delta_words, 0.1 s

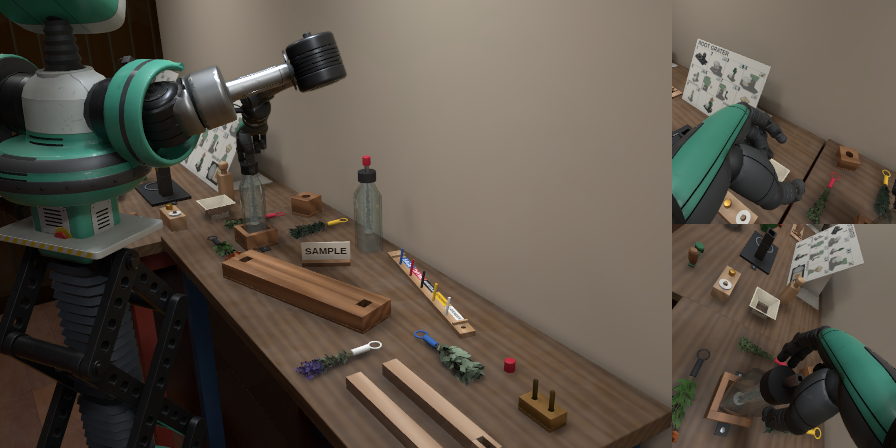R -242 514 1670, 0 100 -2, -32 2 95, 57, tips 15 11 124, 24 83 126, 6 83 125, -10 40 65, -22 39 59. L -440 419 1806, 71 70 -4, -16 11 -98, 32, tips 15 -14 124, 15 -79 126, 7 -43 74, -10 -40 66, -21 -39 59. Base. Camera 724, -2 38 93, 100 4 0

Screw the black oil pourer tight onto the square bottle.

R up 1 away 1 tipaway 1 ccw 17 open 1t500500500i500500500m500501500r500500500l501500500 L right 0 close 1t500500500i500499500m500500500l500500500 B500500500
